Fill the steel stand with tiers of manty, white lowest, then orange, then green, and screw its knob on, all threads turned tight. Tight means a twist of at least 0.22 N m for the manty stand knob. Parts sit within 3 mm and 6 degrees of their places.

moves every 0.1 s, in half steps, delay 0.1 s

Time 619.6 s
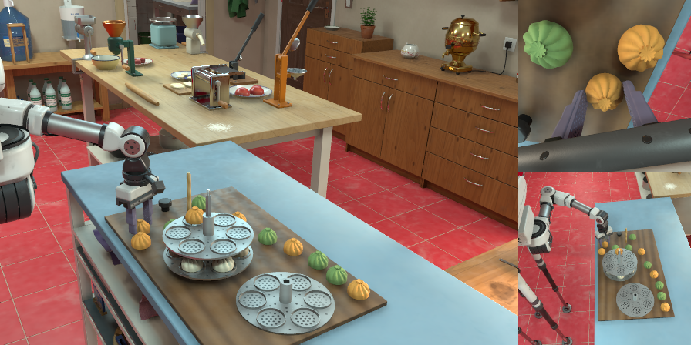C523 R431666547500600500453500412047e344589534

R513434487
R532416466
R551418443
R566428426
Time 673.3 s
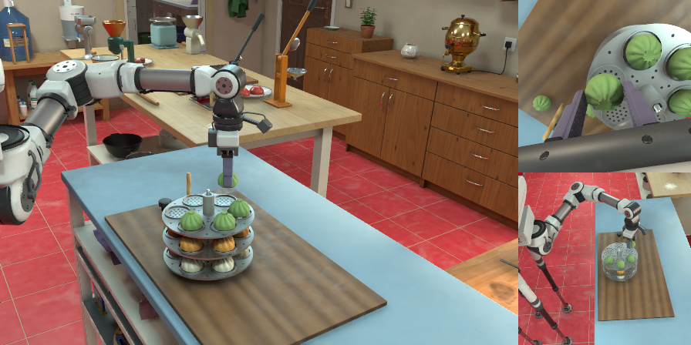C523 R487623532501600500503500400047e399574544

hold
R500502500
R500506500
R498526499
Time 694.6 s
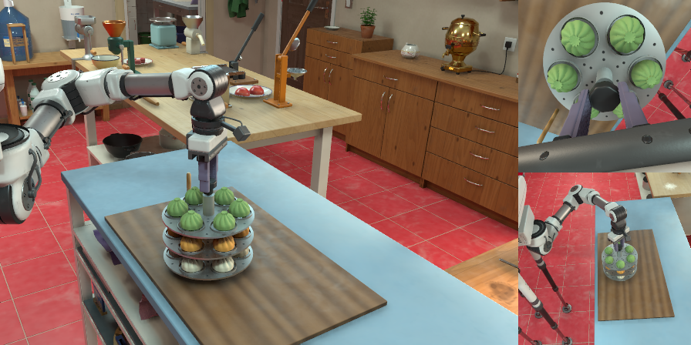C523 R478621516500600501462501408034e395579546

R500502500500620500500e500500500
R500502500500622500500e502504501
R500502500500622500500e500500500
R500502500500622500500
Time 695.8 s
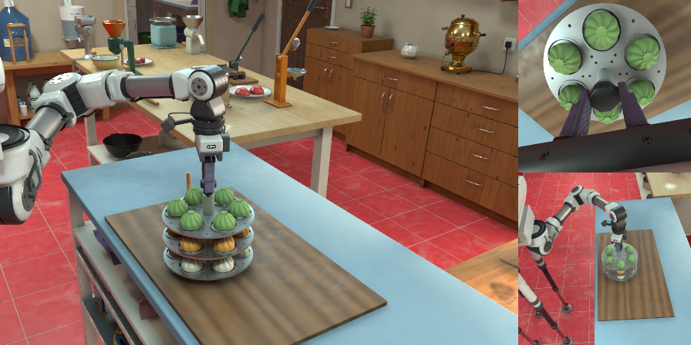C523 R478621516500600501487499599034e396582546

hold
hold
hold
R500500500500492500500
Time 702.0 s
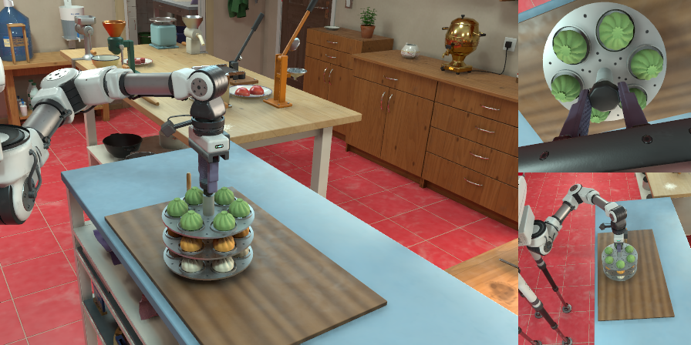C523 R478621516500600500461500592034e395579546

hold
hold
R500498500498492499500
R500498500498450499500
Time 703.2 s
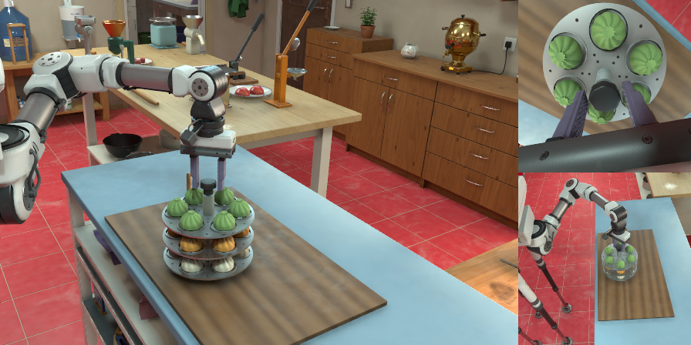C523 R478621516500600500400500504045e392569543

R500500500499378502500e499494497
R500500500499378502500e500502500
R500500500500376500500e501508503
R500500500500376500500e502504501
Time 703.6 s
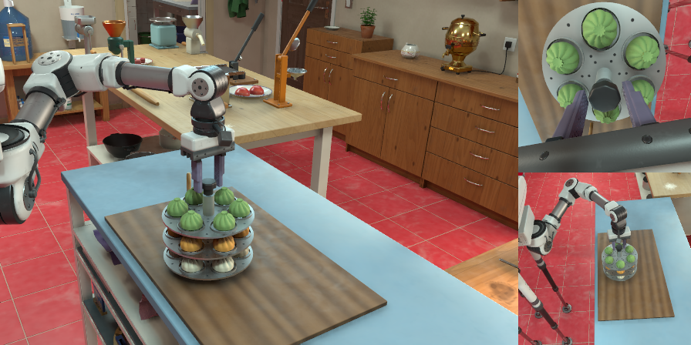C523 R478621516500600500434500425045e392569542

R500500500499378502500e500500500
R500500500499378502500e501496498
R500500500502378501500e500500500
R500500500502376501500e498496499
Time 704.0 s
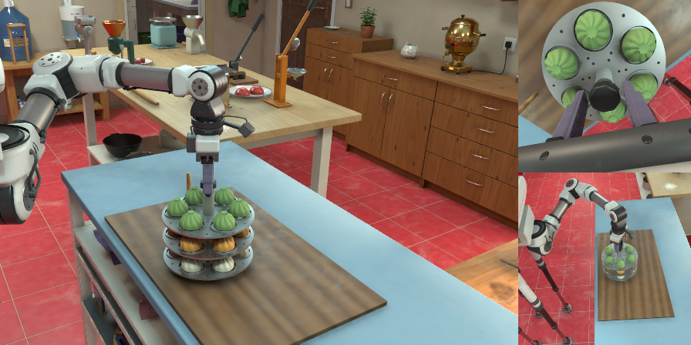C523 R478621516500600500518500402045e392569543

R500500500500376500500e501508503
R500500500499378502500e497498501
R500502500499378502500e502502501
R500500500500376500500e498492496
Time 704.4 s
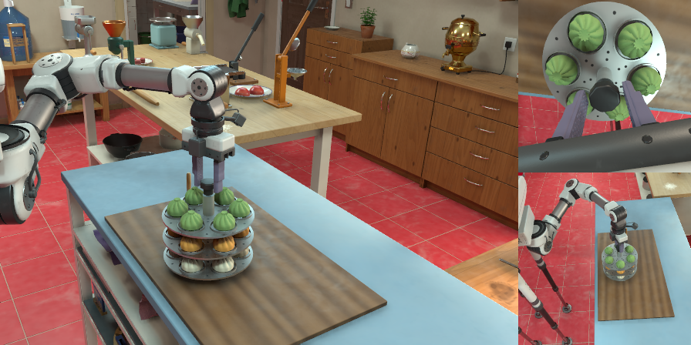C523 R478621516500600500588500452045e392569543

R500500500500376500500e500502500
R500500500499378502500e499492497
R500500500499386502480
R500500500500426500500
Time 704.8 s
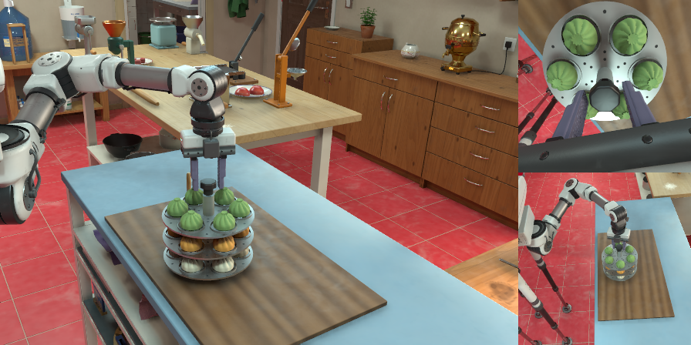C523 R478621516500600500592500539045e392569542

hold
R500500500500496500500
hold
hold
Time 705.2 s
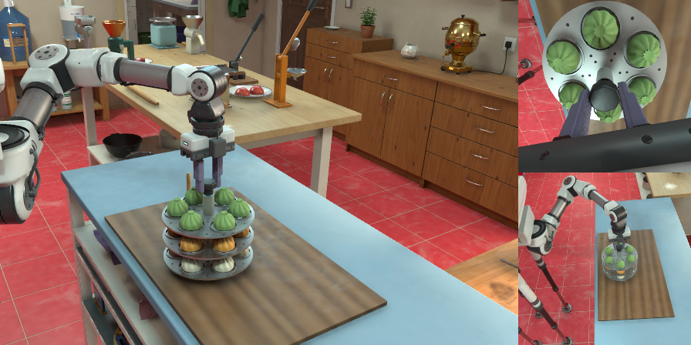C523 R478621516500600500575500566034e391565541

hold
hold
R499500502500550500500e505526510
R500500500500600500500
R500500500500620500500
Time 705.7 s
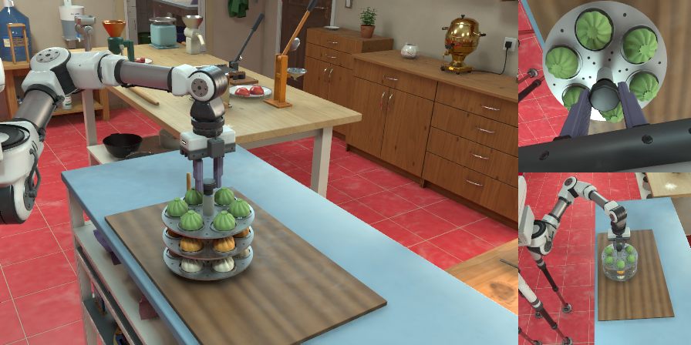C523 R478621516500600500588500547034e392567542

R500500500501622498500
R500500500501624498500e510546514
R500500500501624498500
R500500500499622497500e504522505
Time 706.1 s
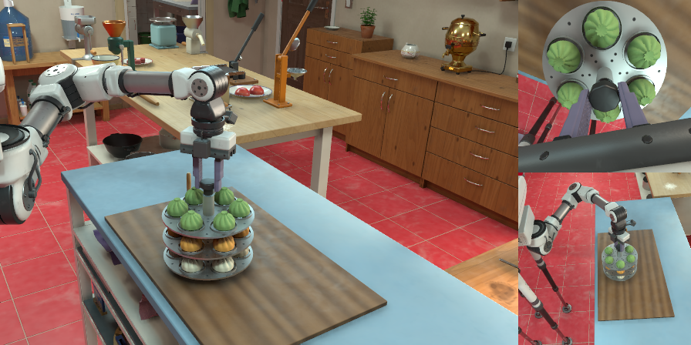C523 R478621516500600500592500461034e394576545

R500500500498622499500e501510503
R500500500498622499500e499504502
R500500500498624499500e497500501
R500500500498624499500e496498500
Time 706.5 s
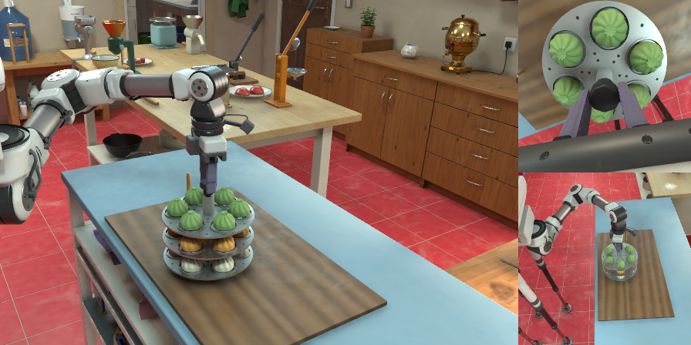C523 R478621516499600501528501404034e395579546

R500500500498624499500e498498499
R500500500498622499500e502506501
R500500500498622499500e497500501
R500500500498624499500
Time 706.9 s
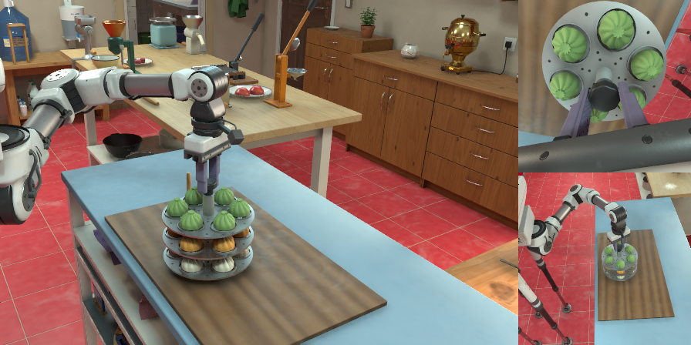C523 R478621516500600501442501418034e395579546

R500500500498624499500e498498499
R500500500500622500500e500500500
R500500500501622498500e501496498
R500500500501624498500e500500500
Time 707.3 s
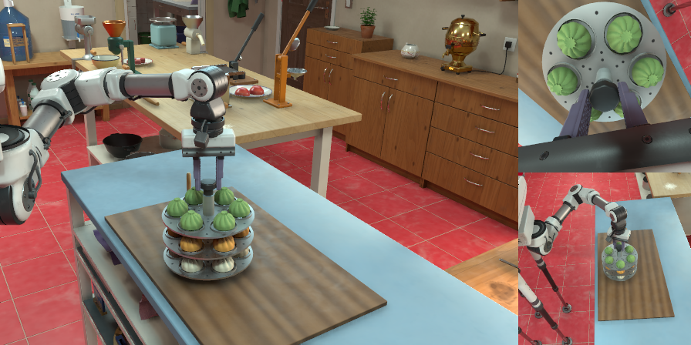C523 R478621516500600500400500494034e395579546

R500500500501624498500e500500500
R500500500499624497500e498498499
R500500500498624499500
R500500500498622499500e497500501
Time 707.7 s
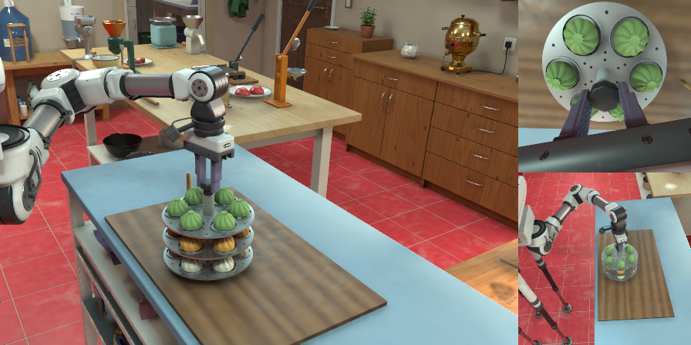C523 R478621516500600501433499574034e395579546

R500500500498614499511e497500501
R500500500499574497500
hold
hold
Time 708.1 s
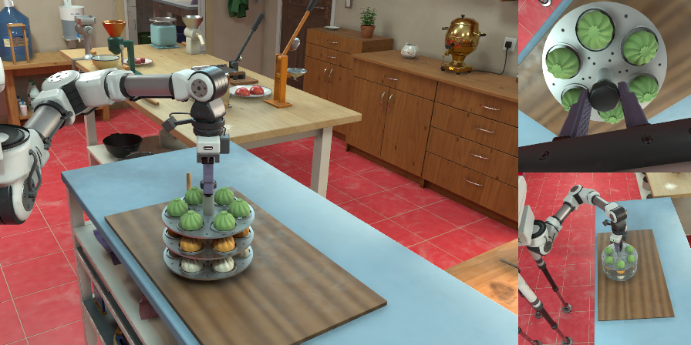C523 R478621516500600501492499600042e395580546

R500500500499492502500
R500500500499450502500
R500500500500406500500
R498500499500382500500
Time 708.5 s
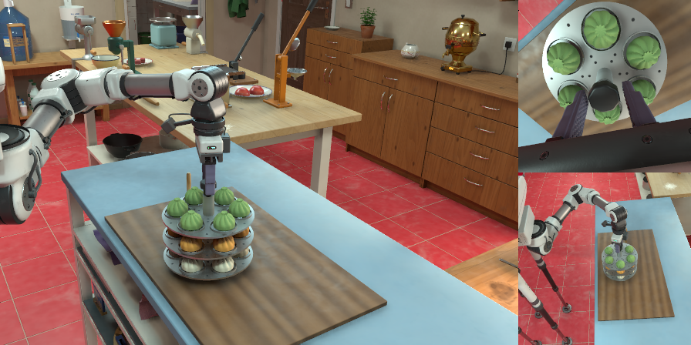C523 R478621516500600500469500595045e395579546

R498500499500378500500e488452485
R500500500499376502500
R500500500499376502500e495478492
R500500500500378500500e498496499
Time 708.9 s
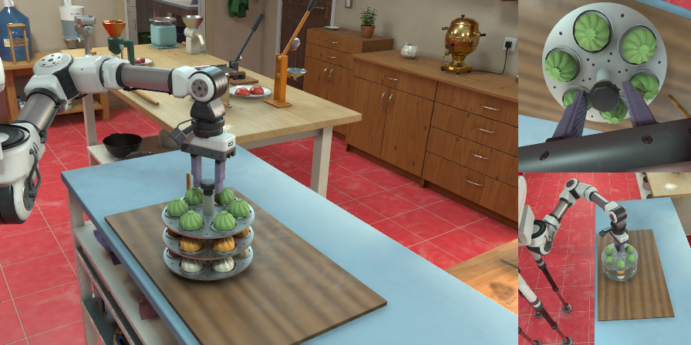C523 R478621516500600500407500536045e392570543

R500500500500378500500e501508503
R500500500500378500500e498498499
R500500500500376500500e500502500
R500500500499376502500e498494499
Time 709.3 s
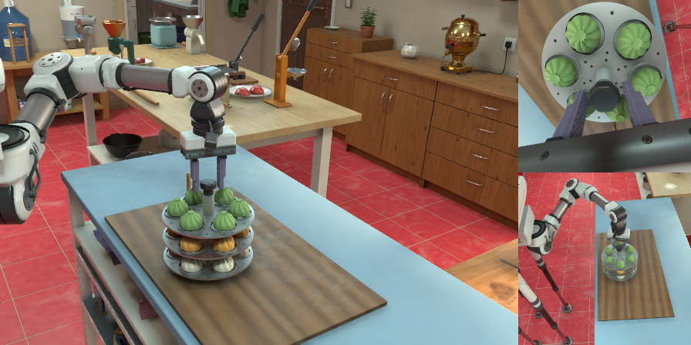C523 R478622516500600501413500450045e392570543

R500500500499378502500e502502501
R500500500500378500500e498496499
R500500500500378500500e499506502
R500500500500376500500e502504501
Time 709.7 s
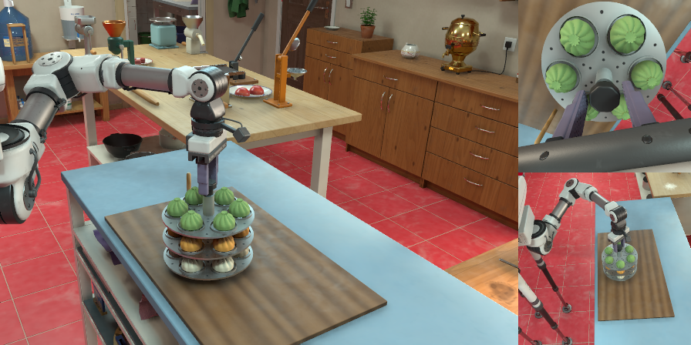C523 R478621516500600500484500401045e392569543

R500500500500376500500e502504501
R500500500499378502500e501498498
R500500500499378502500e501498498
R500500500499378502500e501498498
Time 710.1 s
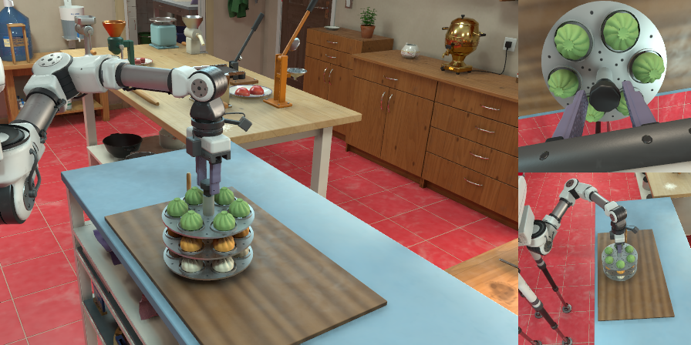C523 R478622516500600500567500426045e392570543

R500500500502376501500e500498500
R500500500502376501500e503506502
R500500500500378500500e500500500
R500500500499378502500e499494497
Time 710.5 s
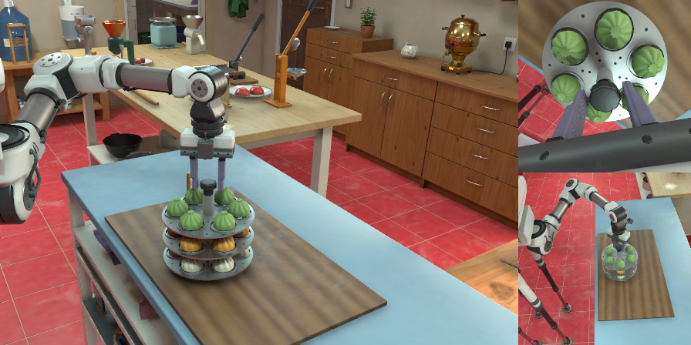C523 R478621516500600500600500506045e392570543

R500500500499386502480e501496498
R500500500500426500500
R500500500
R500500500500496500500
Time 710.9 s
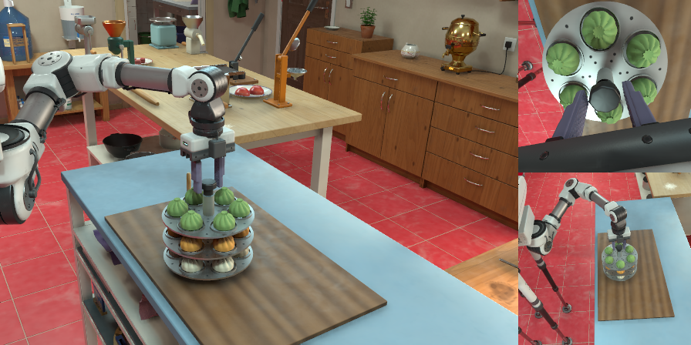C523 R478622516500600500575500566043e392569542

hold
hold
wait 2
R500500500500550500500
R500500500500598500500e509542515
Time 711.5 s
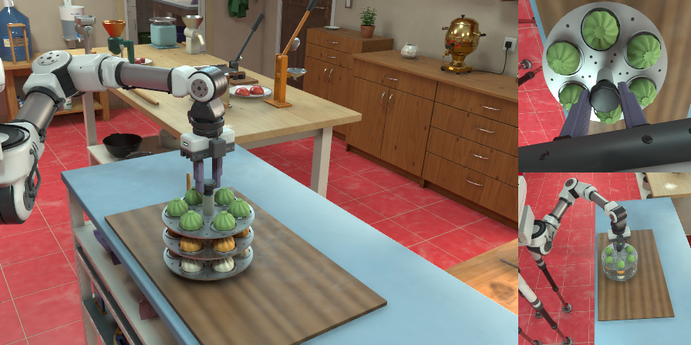C523 R478622516500600500577500564034e392568542

R501500498500620500500
R501500498500622500500
R501500498498624499500
R500500500498624499500e501512503
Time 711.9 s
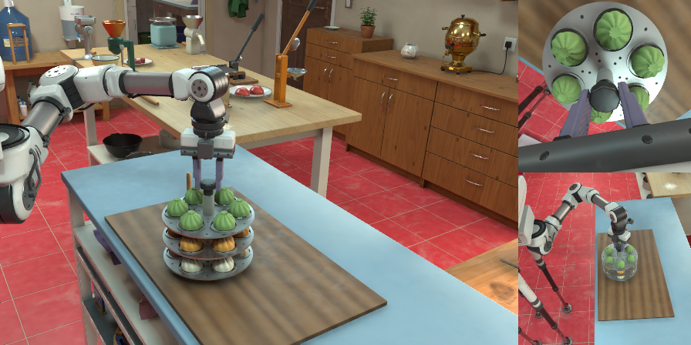C523 R478622516500600500598500482034e394577545

R500500500499624497500
R500500500499622497500e496498500
R500500500499622497500
R498500499498622499500e497502501
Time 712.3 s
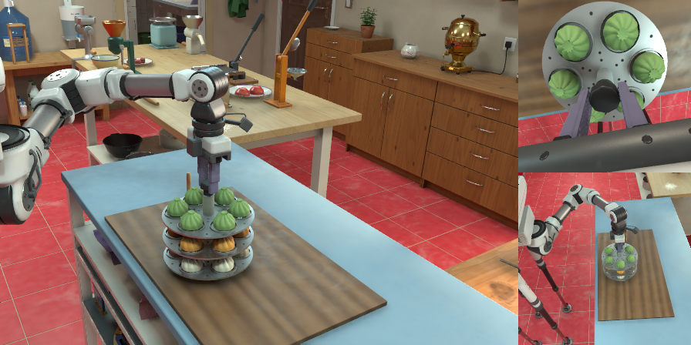C523 R478622516500600501548501412034e395579546

R498500499498624499500e498498499
R498500499498624499500e500502500
R500500500498622499500e500500500
R500500500500622500500
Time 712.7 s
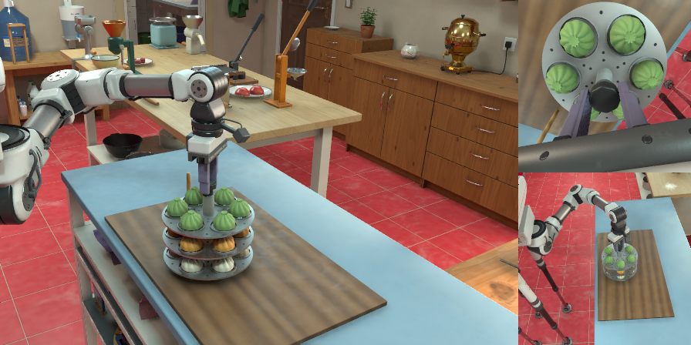C523 R478622516500600501461501408034e395579546

R500500500500624500500e500500500
R500500500500624500500e500502500
R500500500500622500500e497490498
R500500500500622500500e500500500
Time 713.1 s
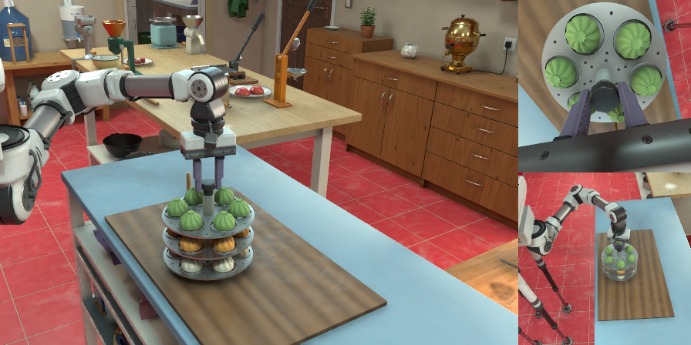C523 R478622516500600500404500472034e395580546

R500500500500624500500e499502502
R500500500499624497500e497502501
R500500500499624497500e499506502
R500500500499622497500e498498499
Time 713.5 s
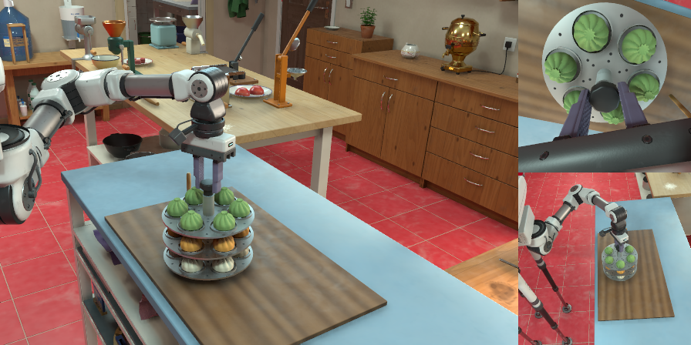C523 R478622516500600500418499557034e395579546

R500500500499622497500
R500500500499616497511
R502500501498574499500
R500500500498528499500
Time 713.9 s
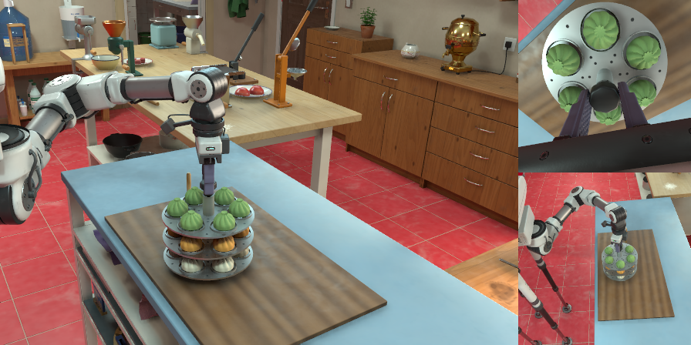C523 R478622516500600501488499599034e395582546

hold
hold
hold
R500500500500492500500
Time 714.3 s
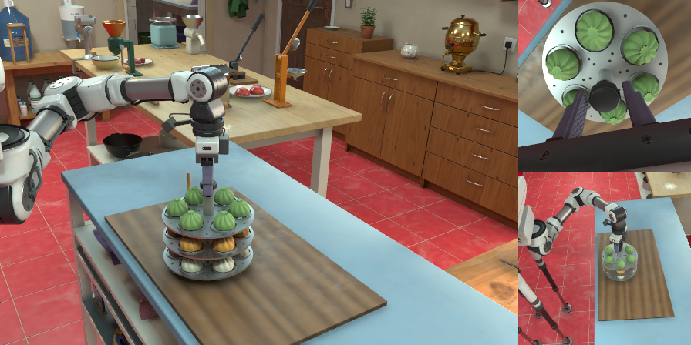C523 R478622516500600500493500600045e395584547

R500500500499452502500e496476495
R500500500499408502500
R500498500500386500500
R500500500500382500500
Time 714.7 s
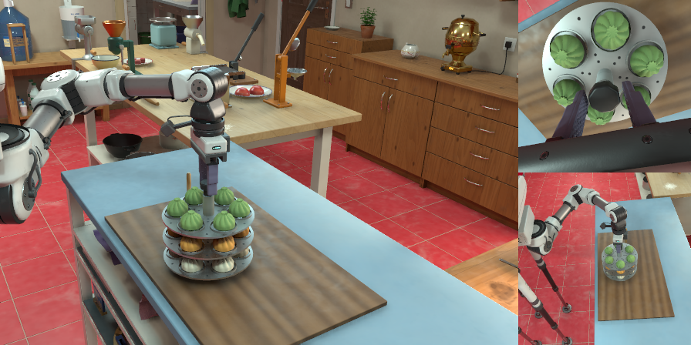C523 R478622516500600500451500587045e394580546

R500500500499380502500
R500500500499380502500
R500500500500380500500e493468488
R500500500500382500500e497484493
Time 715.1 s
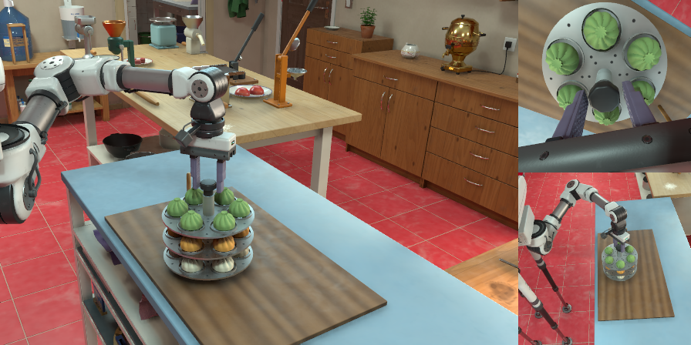C523 R478622516500600500402500519045e393571543

R500500500499382502500e499494497
R500500500499380502500e500500500
R500500500500380500500e502512504
R500500500500382500500e499504502
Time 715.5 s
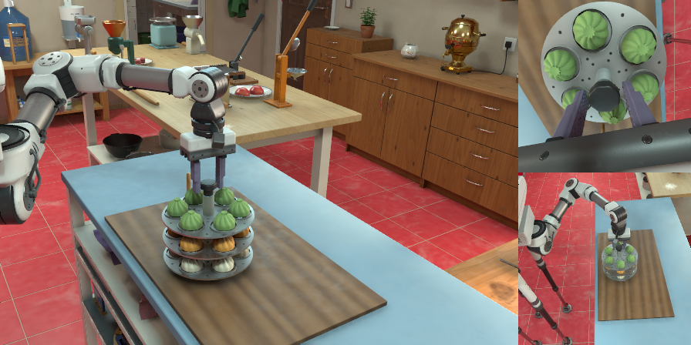C523 R478622516500600500422500437045e392569543

R500500500500382500500e502504501
R500500500499380502500e501496498
R501500498499380502500e502504501
R500500500502380501500e501496498
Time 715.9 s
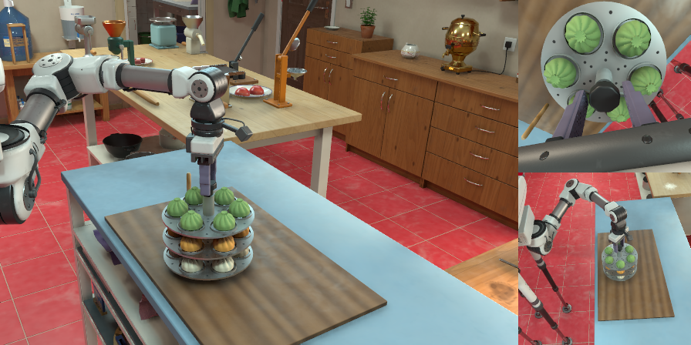C523 R478622516500600500498500400045e392570543

R500500500502382501500e502504501
R500500500500382500500e498496499
R500500500500380500500e499504502
R500500500499380502500e498496499
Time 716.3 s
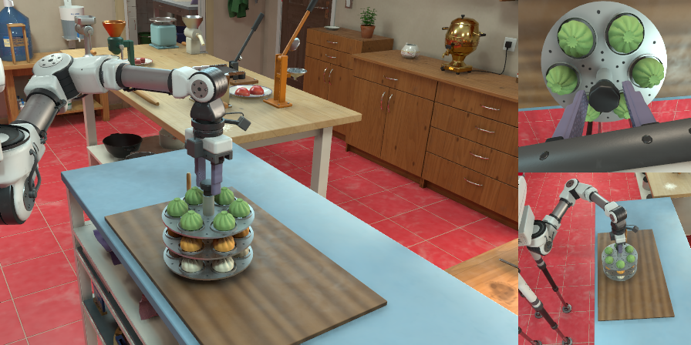C523 R478622516500600500575500433045e392570543

R500500500499380502500e502504501
R500498500500388500480e500498500
R500500500500430500500
R500500500500474500500
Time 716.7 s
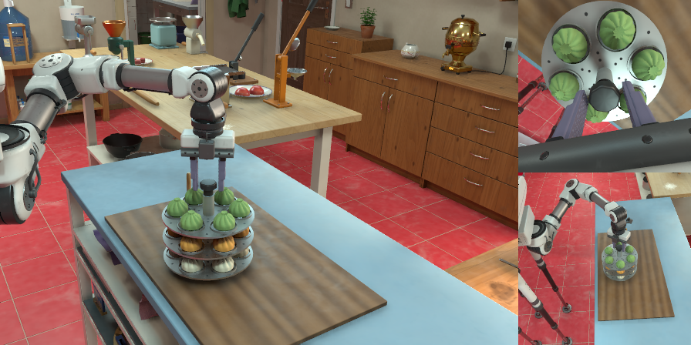C523 R478622516500600500600500508045e392570543

R500500500
R500500500500500500500
hold
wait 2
R500500500500544500500
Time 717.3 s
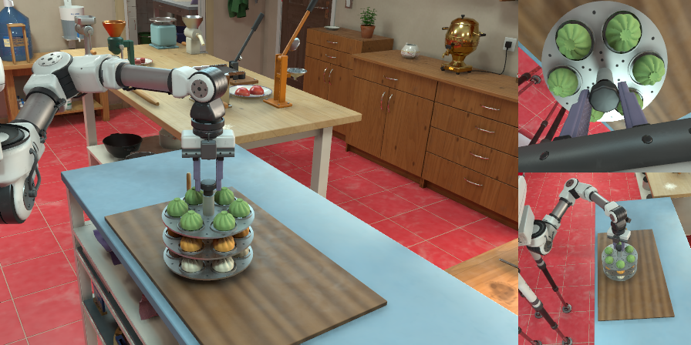C523 R478622516500600500599500513034e392569543

R500500500500588500500
R500500500500608500500
R500500500500610500500e509542513
R500500500501610498500
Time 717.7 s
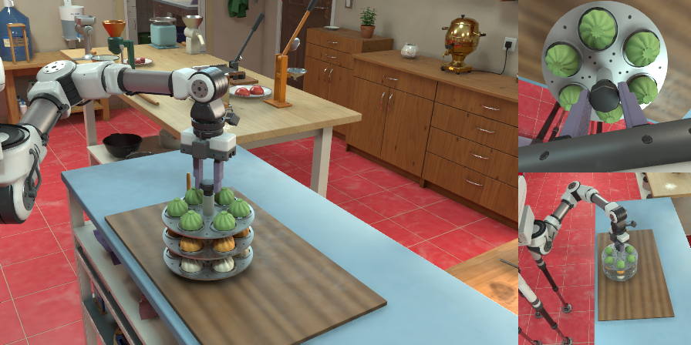C523 R478622516500600500589500454034e393574544

R500500500499610497500
R500500500498608499500e502506501
R500500500498608499500
R500500500498610499500e497492498
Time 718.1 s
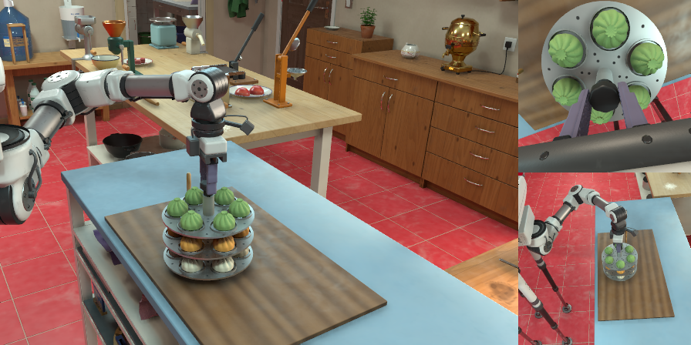C523 R478622516500600500530501405034e395580546

R500500500498610499500
R500500500498610499500e499506502
R500500500498610499500e498496499
R500500500500610500500
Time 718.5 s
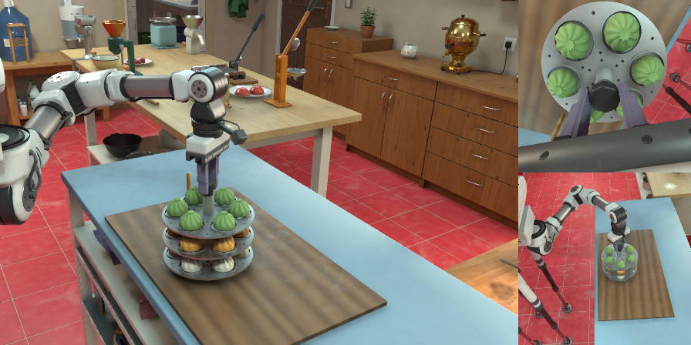C523 R478622516500600500452500412034e395580546

R500500500500610500500e499502502
R500500500500610500500e497498501
R500500500498608499500e497500501
R500500500499608497500e497494498
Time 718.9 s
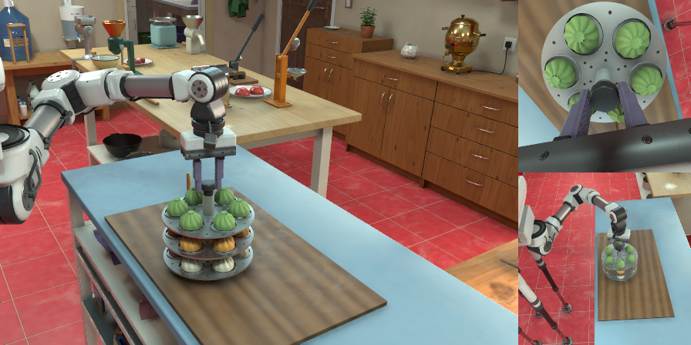C523 R478622516500600500404500473034e395580546

R500500500501608498500
R500500500501602498500e502506501
R500500500499590497500e497492498
R500500500499576497500
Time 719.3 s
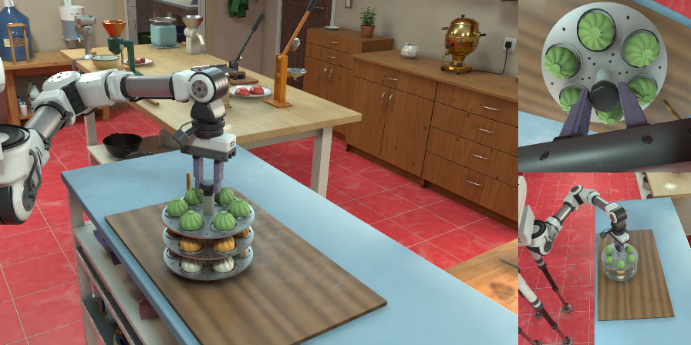C523 R478622516499600501411499546034e395580546

R500500500499564497500
R500500500498552499500
R500500500500542500500
R500500500500526500500
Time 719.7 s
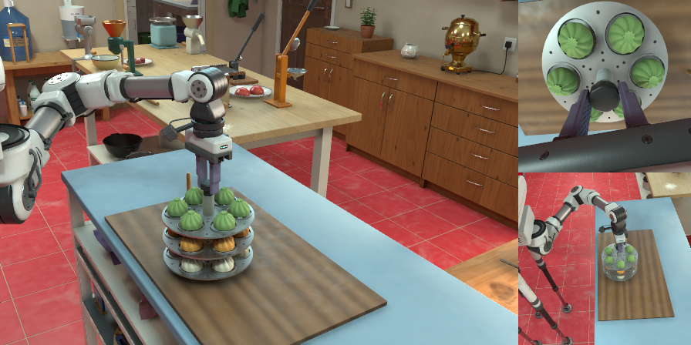C523 R478622516500600500437500578035e395581546

R498500499500512500500
R500500500
hold
R500500500500502500526
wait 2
